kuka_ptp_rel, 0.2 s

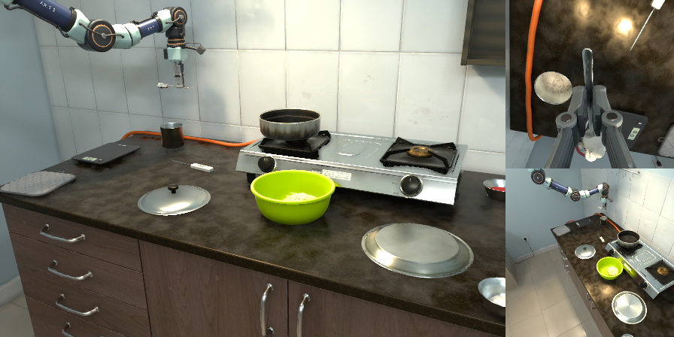R joints 0 49 55 0 -104 -124, 596 -6 270, 0 -1 -100, -84 -55 0, 6. Torso joints 466. Base. Camera -415 -1380 552, 66 66 -35, 70 -72 -4

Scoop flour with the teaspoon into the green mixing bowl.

GRIP(0.0)
SET_base({forward -20.9, left -33.5, turn_left 0.09})
